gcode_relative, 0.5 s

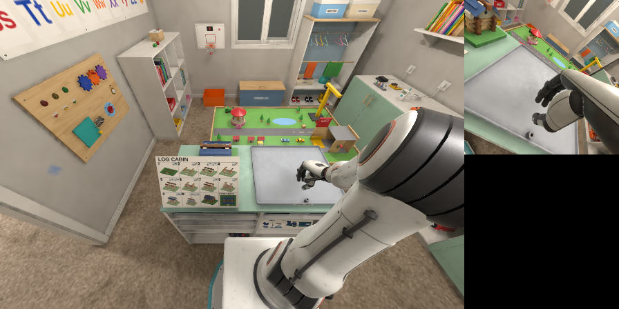R 455 -217 137, -2 0 -100, 100 -1 -2, 27, tips 22 43 177, 34 91 178, 9 91 178, -14 57 94, -31 56 84. Base. Head 0 48. Camera 20 156 842, 67 0 -74, 0 -100 0

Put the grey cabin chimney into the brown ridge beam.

G91 G1 X-44.3 Y-40.9 Z-45.3 A0.4 B-1.2 C0.4 S27.4
